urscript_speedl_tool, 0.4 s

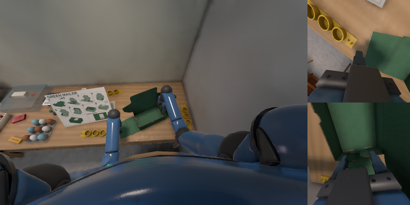R 67 779 432, -10 99 -7, -44 2 90, 70. L -313 806 248, -27 95 -14, 86 31 41, 0. Base. Camera 868, 0 85 53, 100 0 0

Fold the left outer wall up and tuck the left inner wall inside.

speedl(in_tool([0.000, 0.000, 0.000, 0.00, 0.00, 0.00]), a=5) # right
rq_move(63) # right
speedl(in_tool([-0.002, 0.037, 0.100, 0.02, 0.01, -0.01]), a=5) # left
rq_move(255) # left
set_base([0.000, 0.000, 0.000])
